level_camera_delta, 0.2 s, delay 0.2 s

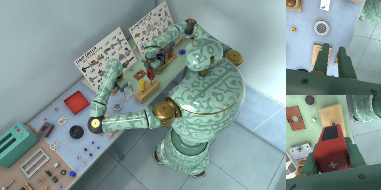R 14 1014 766, 0 100 0, 73 0 -68, 42. L -170 981 614, 0 100 0, 75 0 -66, 18. Base. Camera 2029, -3 86 50, 100 4 0

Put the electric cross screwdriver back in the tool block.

R500533500500500500490 L500500500 B500500500
